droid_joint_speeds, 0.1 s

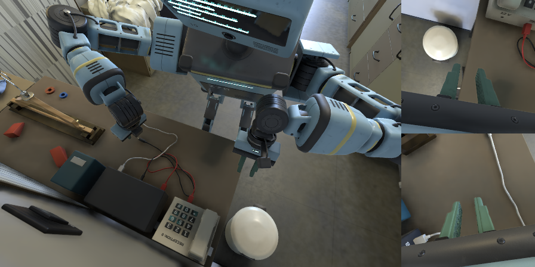R joints -13 131 48 124 -75 90 -8, 412 -314 72, -11 -33 -94, -94 34 0, 22. L joints 143 37 -88 126 -90 90 -97, 455 119 133, 33 -3 -94, -9 -100 0, 27. Torso joints 285. Base. Camera 675 51 669, -49 -16 -86, -30 95 -1

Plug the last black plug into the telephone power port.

[-0.13, 0.09, -0.02, 0.18, -0.18, -0.18, 0.00, 0.80, 0.00, 0.00, 0.00, 0.00, 0.00, 0.00, 0.00, 0.76, 0.000, 0.000, 0.000, 0.00]
